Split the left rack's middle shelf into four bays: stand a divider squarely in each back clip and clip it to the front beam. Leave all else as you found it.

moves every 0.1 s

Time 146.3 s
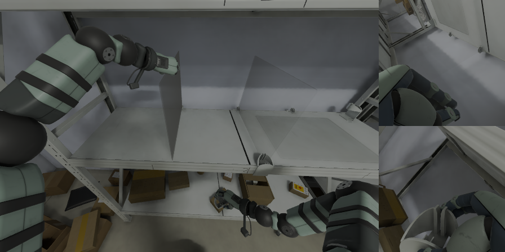C539 R538678312462590521442459570045t512510604i520570605m504567605r491536546e610591279 L481543380504546589401493508000t513471604i518461605m502461603r490462601e425539283 E494539

L496498498
L496497497
L496497497m500505497r500503498
L496497497
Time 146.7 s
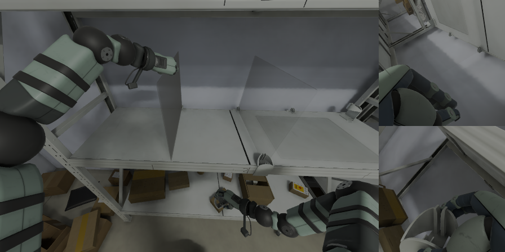C539 R538678312462590521442459570045t512510604i520570605m504567605r491536546e610591279 L480543380504546589401493508000t513471604i518461605m504461603r490462601e425539282 E494539

hold
Lm502507495r501504498
hold
hold
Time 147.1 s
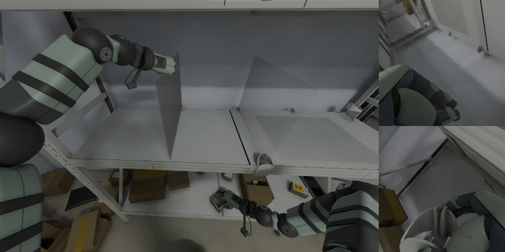C539 R538678312462590521442459570045t512510604i520570605m504567605r491536546e610591279 L480543380504546589401493508000t513471604i518461605m503461603r490462601e425539282 E494539

L501500497
L502503498m501506497
L504504501500500500500
L505503504499500500500
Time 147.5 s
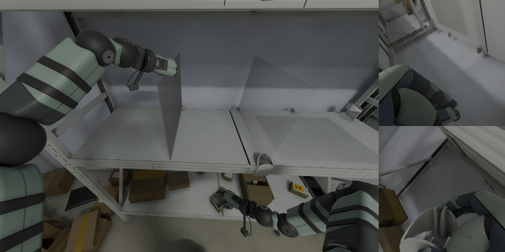C539 R538678312462590521442459570045t512510604i520570605m504567605r491536546e610591279 L481545381504547588401493508000t513471604i518461605m504461603r490462601e426539283 E494539

L505502504m500505497
L503502502501500501500
L501502500
L499501498
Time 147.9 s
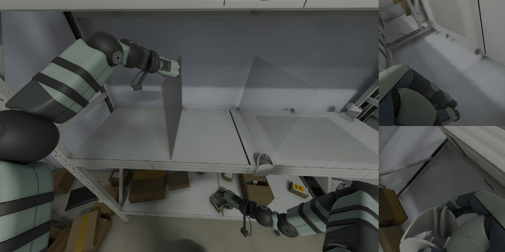C539 R538678312462590521442459570045t512510604i520570605m504567605r491536546e610591279 L483547383504548588401492508000t513472604i518461604m504461603r490462601e429539284 E494539

L498503496
L498504496502500499500e493509504
hold
hold
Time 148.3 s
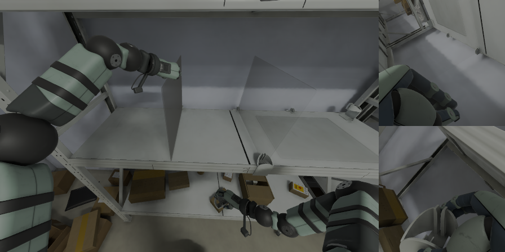C539 R538678313462590521442459570045t512510604i520570605m504567605r491536546e610591280 L483548382504547588401493508000t512472604i518461604m504461603r490462601e427541286 E494539

L500501499
hold
R499499498t502536489m500482494 L499502499t498477490i498516491m500504497r500503498
R494495493500501502500 L498502499501500500500t499491497i499505497m500501499r500501500
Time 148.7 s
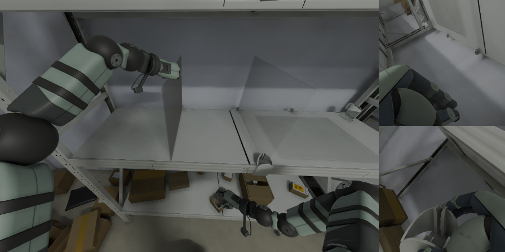C539 R538678313462590521442459570045t512510604i520570605m505567605r491536546e610591280 L483548382504547588401493508000t512472604i517461604m503461603r490462601e427541286 E494539

R487490487501502503500 Lt501500500i500499500m500499500r500499500
R482486483501503505500 Lt500501500
R479484482501503506500 Li500499501m500499500r500499500
R477483483501503506500 Lt499500499m500499500r500499500
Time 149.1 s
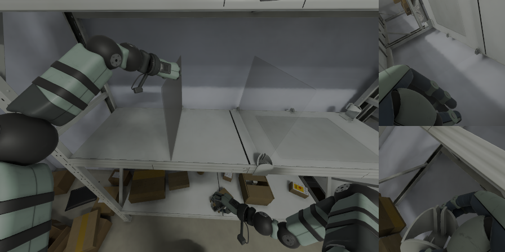C539 R531673307456587523448454572045t511510604i520569605m505567605r491536546e610594279 L483548382504547588401493508002t513474605i517459605m503459603r490460602e427541286 E494539

R476482486501503507500 Lt499502499i500498500m500497500r500497500
R475481490502504508500 Lt500505500i500492501m500491501r500490501
R474480494502504508500 Lt500508500i500486501m500487501r500486501
R473480498501504507500 Li500485500m500487501r500490500
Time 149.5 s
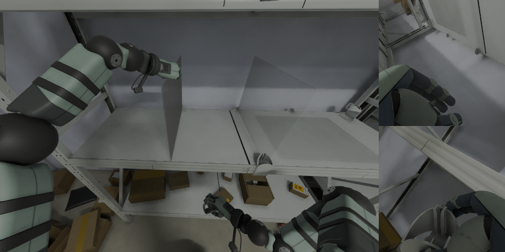C539 R520664303448581528457448574045t511510604i520569605m505567605r491536546e606601281 L483548382504547588401493508014t512479604i517452606m503451604r490452602e427541286 E494539

R473480502501504507500t505536489 Lt500503500m500491501r500492500
R474481505502504508500 L498501495t500499500r500494500
R475481507502504508500e487515507 L498500489t500498500m500498501
R475481509502503508500e489515503 L496499477t500498500
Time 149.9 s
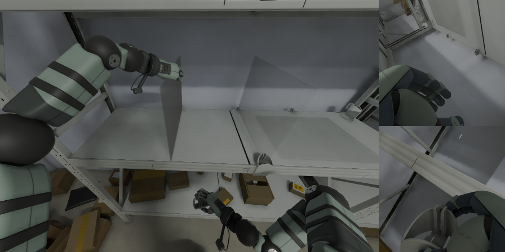C539 R509656305441574532468442575045t512510604i520569605m505567605r491536546e600608285 L483548380504547588401493508025t512481604i517442605m503443605r490443602e425541285 E494539

R475480510502503507500e489515502 L495496465t500498500
R476481510502504507500e487515503 L495496459
R476481511501504507500e483513506 L496498459
R476481512501504507500e483514505 L497501460
